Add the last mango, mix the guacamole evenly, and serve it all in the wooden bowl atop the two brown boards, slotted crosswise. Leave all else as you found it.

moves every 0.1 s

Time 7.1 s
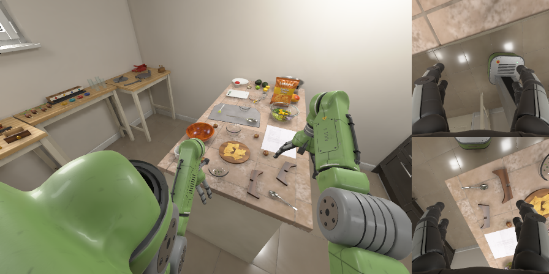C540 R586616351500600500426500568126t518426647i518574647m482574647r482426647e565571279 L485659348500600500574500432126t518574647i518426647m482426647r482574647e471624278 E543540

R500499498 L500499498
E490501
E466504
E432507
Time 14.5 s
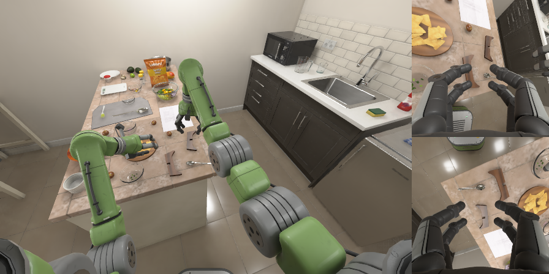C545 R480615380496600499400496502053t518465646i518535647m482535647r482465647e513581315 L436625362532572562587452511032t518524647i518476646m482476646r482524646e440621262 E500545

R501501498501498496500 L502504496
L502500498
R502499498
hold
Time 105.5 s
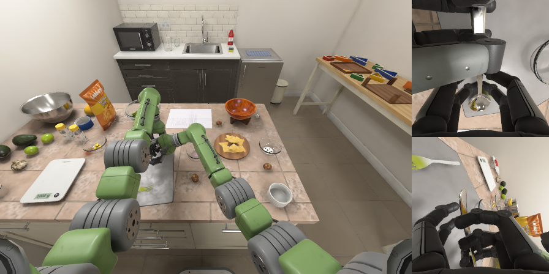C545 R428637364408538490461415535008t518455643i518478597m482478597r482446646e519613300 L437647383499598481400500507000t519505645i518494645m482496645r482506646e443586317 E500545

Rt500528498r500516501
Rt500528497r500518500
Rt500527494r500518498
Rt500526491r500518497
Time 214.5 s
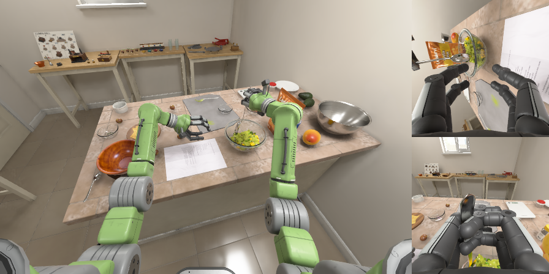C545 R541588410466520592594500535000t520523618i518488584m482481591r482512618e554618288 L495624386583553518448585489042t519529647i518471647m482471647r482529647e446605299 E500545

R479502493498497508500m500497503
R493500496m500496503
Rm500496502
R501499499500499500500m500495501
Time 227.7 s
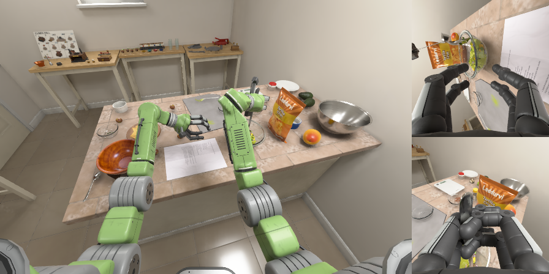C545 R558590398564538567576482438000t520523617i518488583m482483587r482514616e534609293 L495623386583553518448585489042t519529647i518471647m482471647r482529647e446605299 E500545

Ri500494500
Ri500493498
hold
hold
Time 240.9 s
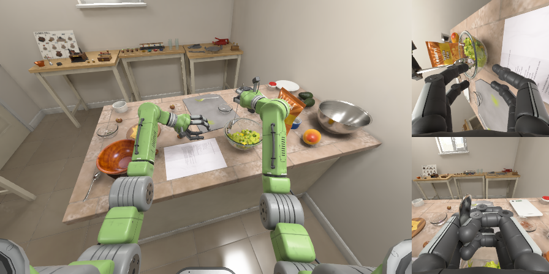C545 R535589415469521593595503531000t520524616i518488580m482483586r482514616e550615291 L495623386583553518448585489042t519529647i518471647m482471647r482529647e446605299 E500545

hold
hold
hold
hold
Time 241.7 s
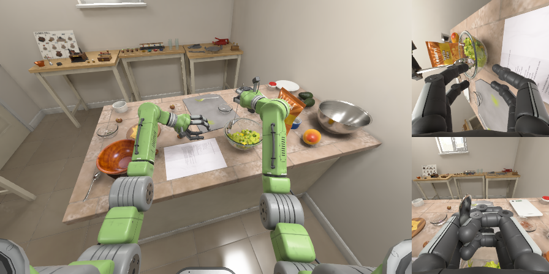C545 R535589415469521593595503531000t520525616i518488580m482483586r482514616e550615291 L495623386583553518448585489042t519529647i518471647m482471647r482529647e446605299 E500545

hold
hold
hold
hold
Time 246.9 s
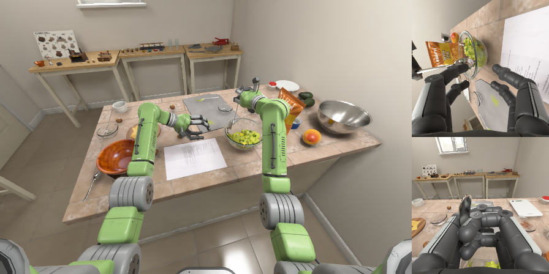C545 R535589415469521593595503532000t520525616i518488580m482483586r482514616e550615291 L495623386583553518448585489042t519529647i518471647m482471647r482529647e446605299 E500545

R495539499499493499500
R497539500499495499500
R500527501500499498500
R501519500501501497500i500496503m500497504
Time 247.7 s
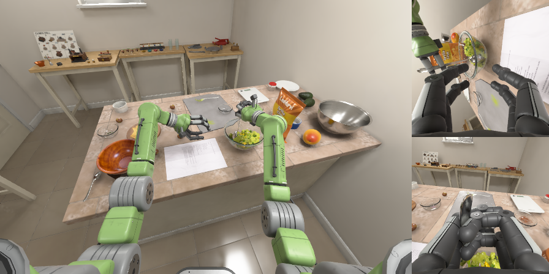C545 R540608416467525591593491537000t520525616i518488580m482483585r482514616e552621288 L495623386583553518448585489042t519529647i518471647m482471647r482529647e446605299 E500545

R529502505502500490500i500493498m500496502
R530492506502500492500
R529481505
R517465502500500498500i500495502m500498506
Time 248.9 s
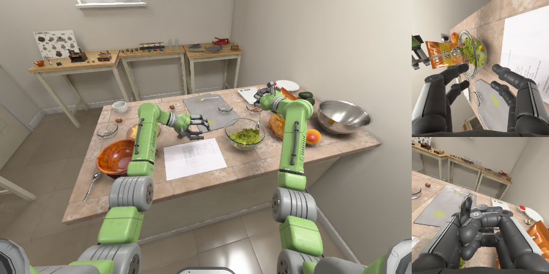C545 R559596417473527592588467535000t520525616i518488580m482483585r482514615e559613293 L495623386583553518448585489042t519529647i518471647m482471647r482529647e445605299 E500545

R498531498500500502500
R491527503499500503500
R488523504499500504500
R484518502499500506500
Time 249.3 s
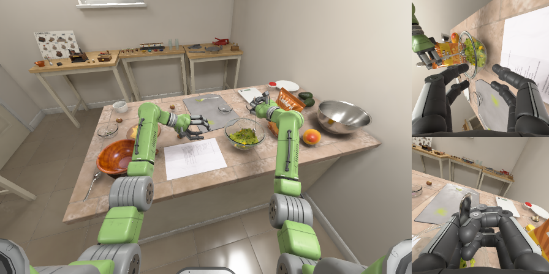C545 R555606419471526592589472536000t520525616i518488580m482484585r482515615e558618291 L495623386583553518448585489042t519529647i518471647m482471647r482529647e446605299 E500545

R479514500498500508500
R474509496498499510500i500496503m500496503
R471504493498500511500m500495501
R471494493499507509500i500496503m500493498
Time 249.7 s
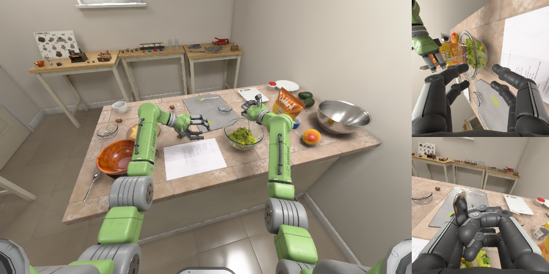C545 R545609417469526591592484536000t520525616i518487580m482487584r482517615e554620289 L494623386583553518448585489042t519529647i518471647m482471647r482529647e445605299 E500545

R476481495500515505500m500493498
R490466496500517503500
R507456497500516502500i500495501m500493498
R525458496499515499500
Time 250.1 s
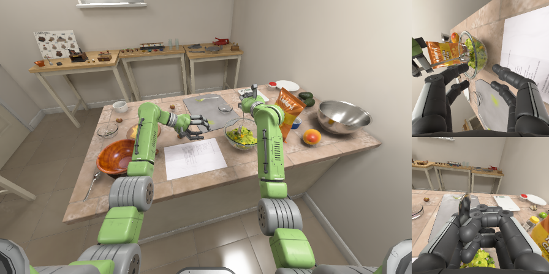C545 R545594416490526596598485514000t520525616i518488580m482484583r482516615e549617288 L495623386583553518448585489042t519529647i518471647m482471647r482529647e446605299 E500545

R537468493497515495500i500495502m500498505
R542482488496514491500i500495501e503492505
R539497483495512488500i500494499r500508487e503501499
R527511483496510490500i500493498
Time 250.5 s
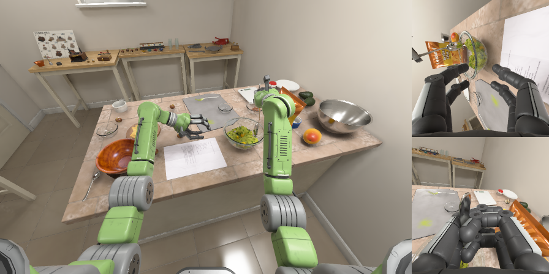C545 R562589411512531594596472497000t520525616i518488580m482484583r482516615e550613289 L495622386583553518448585489042t519529647i518471647m482471647r482529647e446604299 E500545

R513519486498508494500
R503528493
R498534500500501501500
R495532504501500503500i500495502m500498505
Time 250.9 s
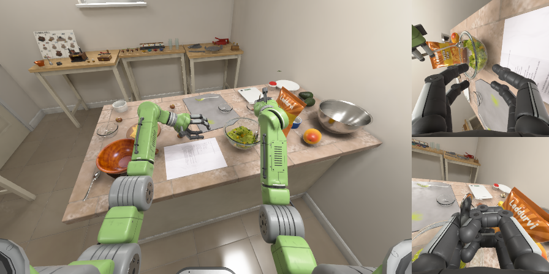C545 R563601410517531594596472491000t520526616i518488580m482484583r482515615e550618284 L495622386583553518448585489042t519529647i518471647m482471647r482529647e446604299 E500545

R491526506502499503500i500495501
R487519509503499504500i500494500
R482514511503499505500i500493498
R477509514504498507500
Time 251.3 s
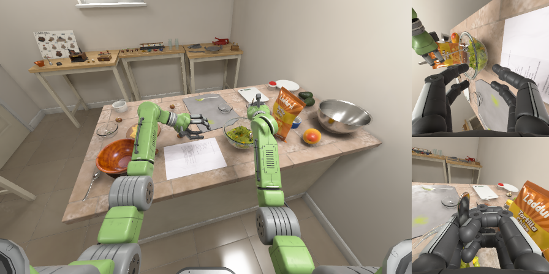C545 R557607414515528595597479491000t520525616i518488580m482485583r482517615e547621284 L495622387583553518448585489042t519529647i518471647m482471647r482529647e446604300 E500545

R474503515506499509500i500493498m500497504
R476492516505507507500
R481481513503515504500i500497504m500496502
R491466504502516503500m500494500
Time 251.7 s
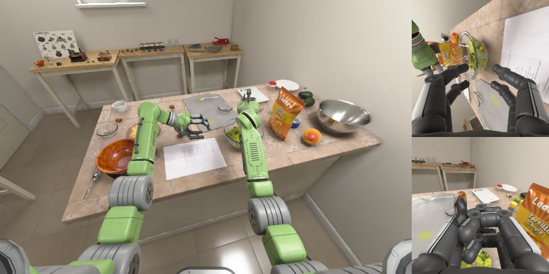C545 R549603420525525594596485478000t520524616i518487580m482487582r482518614e542618289 L495622386583553518448585489042t519529647i518471647m482471647r482529647e446604299 E500545

R504456492501515502500m500493498
R516458479498515501500i500496503
R523467469494515499500i500495502m500493498
R522483463490514497500i500494500m500495502
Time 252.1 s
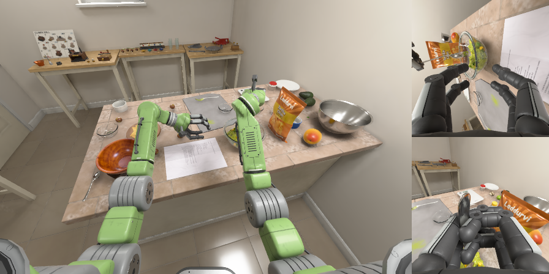C545 R558588410544529585590482459000t520526616i518488580m482484582r482516615e540612293 L495622386583553518448585489042t519529647i518471647m482471647r482529647e446604299 E500545

R518499462488513496500
R514514472490511497500
R512524485493508498500
R506531495497504499500
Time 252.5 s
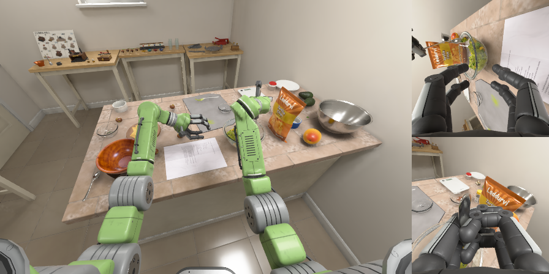C545 R564595401556536574582473450000t520526616i518488579m482483582r482515615e539613290 L495622386583553518448585489042t519529647i518471647m482471647r482529647e446604299 E500545

R500534500501501500500i500496503m500498506
R495529504503500501500i500495501
R493524507503499501500i500494500
R492518513504499501500i500493498
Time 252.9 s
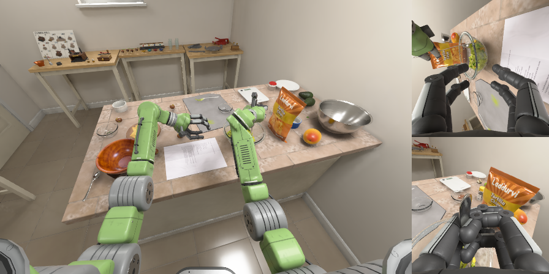C545 R562606404556532576583478448000t520526616i518489579m482483583r482516615e539618287 L495622386583553518448585489042t519529647i518471647m482471647r482529647e446604299 E500545

R491513519505499501500
R491508525508499502500
R492502528510499502500
R494491529508502502500i500497504m500497504
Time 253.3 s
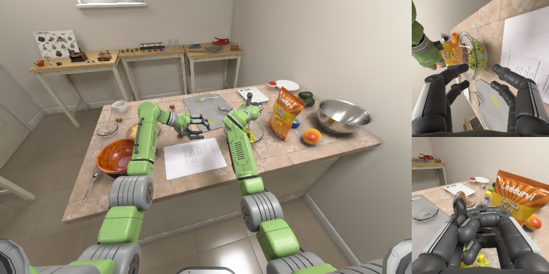C545 R559607415556525579583484446000t520524617i518487580m482487581r482518614e538618292 L495622387583553518448585489042t519529647i518471647m482471647r482529647e446604300 E500545

R495480526505506501500i500497504m500496502
R497466511503508501500m500495501
R499457493502507501500m500494500r500507488
R499459475499507503500i500496503m500494499
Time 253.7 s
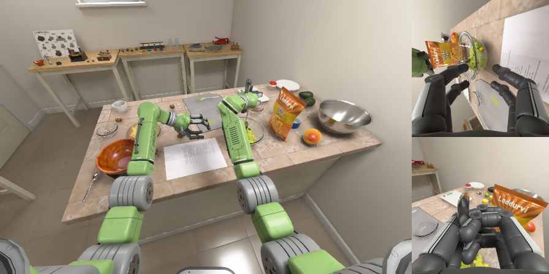C545 R559593416564524573577485438000t520525616i518488580m482485582r482517614e534609300 L495622386583553518448585489042t519529647i518471647m482471647r482529647e446604298 E500545

R497469464495507504500i500495501m500494499r500508486
R492486462491507505500
R489500466489506505500i500496502m500498505
R492505480i500495501
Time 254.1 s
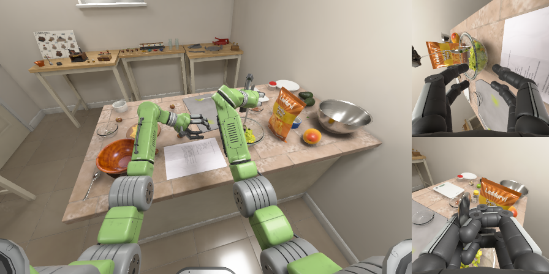C545 R555589402568536564572482434000t520525616i518488580m482485581r482518614e531606299 L495622386583553518448585489042t519529647i518471647m482471647r482529647e446604299 E500545

R497502493497502502500i500494500r500508487
Ri500494499
Ri500493498
hold
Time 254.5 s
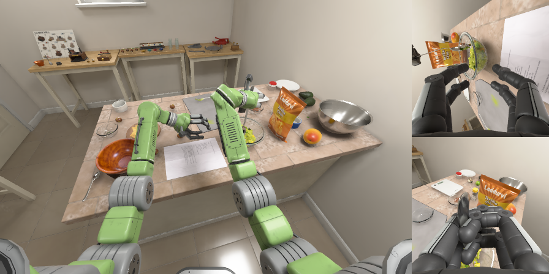C545 R555590401568538562572482433000t520526616i518488579m482485582r482518614e531605298 L495622386583553518448585489042t519529647i518471647m482471647r482529647e446604299 E500545

hold
R501499498
hold
Ri500496503
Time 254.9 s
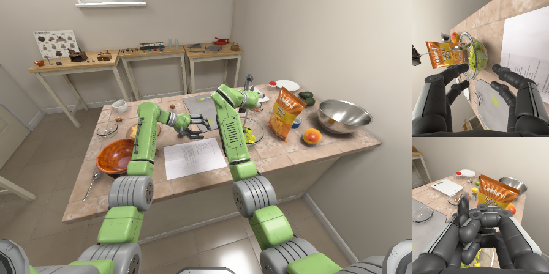C545 R555590401568538562572482433000t520525616i518488579m482485582r482518614e531605298 L495622386583553518448585489042t519529647i518471647m482471647r482529647e446604299 E500545

R501499499i500496502
Ri500495502
Ri500495501
Ri500494499
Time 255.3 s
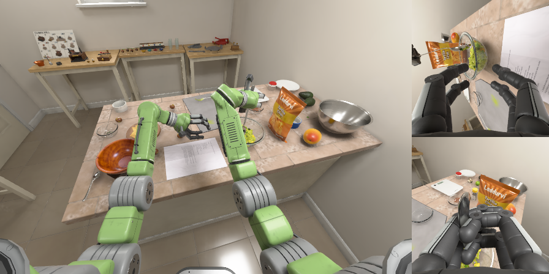C545 R555590401568538562572482433000t520525616i518488579m482485582r482518614e531605298 L495622386583553518448585489042t519529647i518471647m482471647r482529647e446604299 E500545

Ri500493498
hold
hold
hold
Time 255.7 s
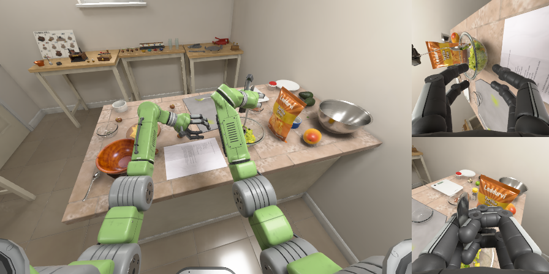C545 R555590401568538562572482433000t520526616i518488579m482485582r482518614e531605298 L495622386583553518448585489042t519529647i518471647m482471647r482529647e446604299 E500545

hold
hold
Ri500496503
Rm500498505
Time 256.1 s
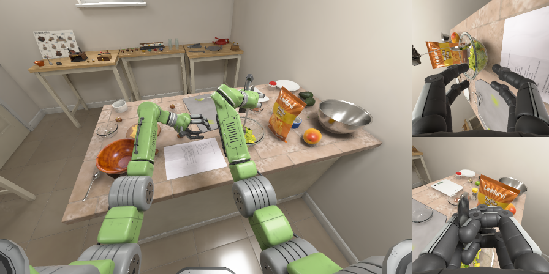C545 R555590401568538562572482433000t520526616i518488579m482485582r482518614e531605298 L495622386583553518448585489042t519529647i518471647m482471647r482529647e446604299 E500545

Ri500496502
Ri500495501
Ri500494500
Ri500494499
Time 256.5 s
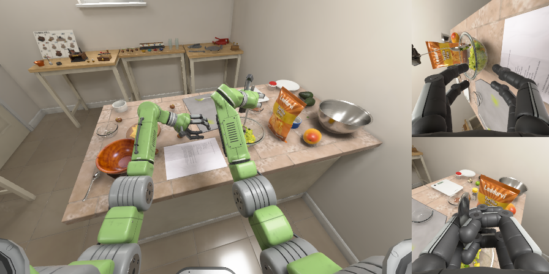C545 R555590401568538562572482433000t520525616i518488579m482485582r482518614e531605298 L495622386583553518448585489042t519529647i518471647m482471647r482529647e446604299 E500545

hold
Ri500496502
Ri500495502
Ri500495501
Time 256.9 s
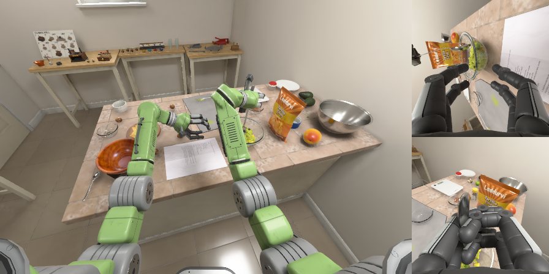C545 R555590401568538562572482433000t521526616i518488579m482485582r482518614e531605298 L495622386583553518448585489042t519529647i518471647m482471647r482529647e446604299 E500545

Ri500494500
Ri500494499
Ri500493498
hold
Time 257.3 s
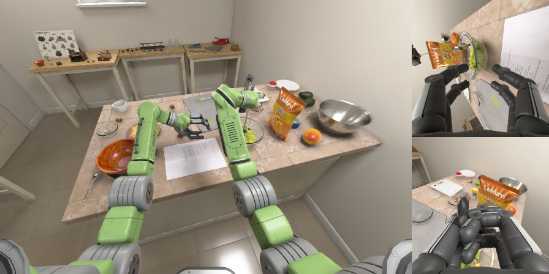C545 R555590401568538562572482433000t520526616i518488579m482485582r482518615e531605298 L495622386583553518448585489042t519529647i518471647m482471647r482529647e446604299 E500545

R500499498
hold
hold
hold
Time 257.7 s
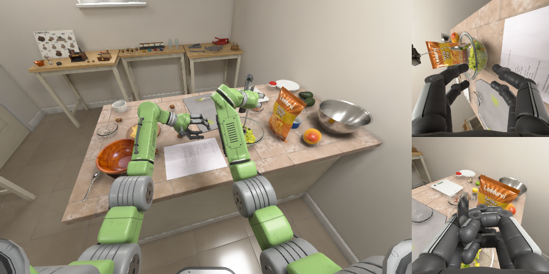C545 R555590401568538563572482433000t520525616i518488579m482485582r482518615e531605298 L495622386583553518448585489042t519529647i518471647m482471647r482529647e446604299 E500545

hold
hold
hold
hold
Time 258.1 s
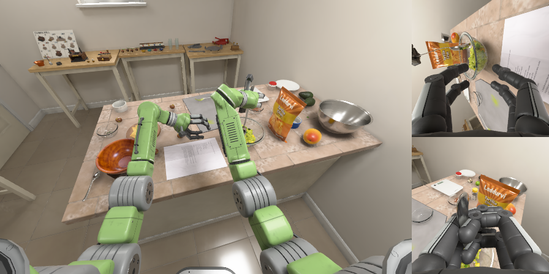C545 R555590401568538562572482433000t520526616i518488579m482485582r482518615e531605298 L495622386583553518448585489042t519529647i518471647m482471647r482529647e446604299 E500545

hold
Ri500496503
hold
hold
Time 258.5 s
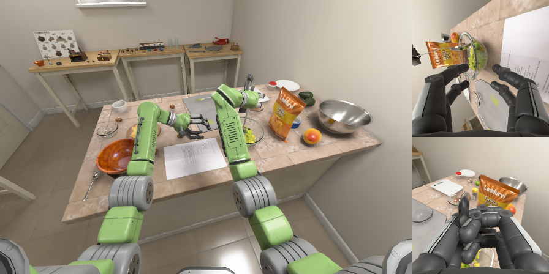C545 R555590401568538562572482433000t520526616i518488579m482485582r482518615e531605298 L495622386583553518448585489042t519529647i518471647m482471647r482529647e446604299 E500545

Ri500495501
Ri500494500
Ri500494499m500497504
R501500498
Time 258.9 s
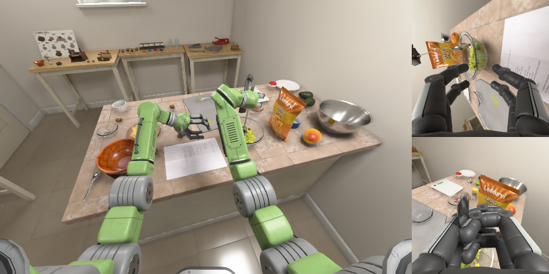C545 R555590401568538563572482433000t520525616i518488579m482485582r482518615e531605298 L495622386583553518448585489042t519529647i518471647m482471647r482529647e446604299 E500545

R507512498498501498500
R514527498497501495500
R513532498498501494500
R508527497501500496500
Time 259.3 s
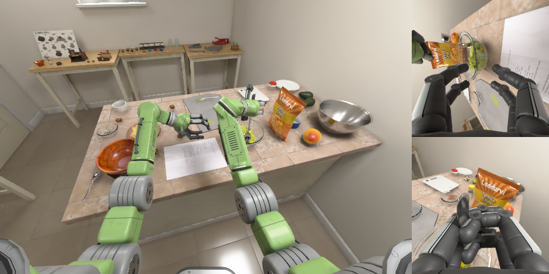C545 R560600401572534561569475432000t520526616i518488579m482485582r482518615e533611295 L495622386583553518448585489042t519529647i518471647m482471647r482529647e446604299 E500545

R503522500502500497500i500496503m500497505
R501517504503500497500
R498512510504500498500i500495502
R497509516505500498500i500494500
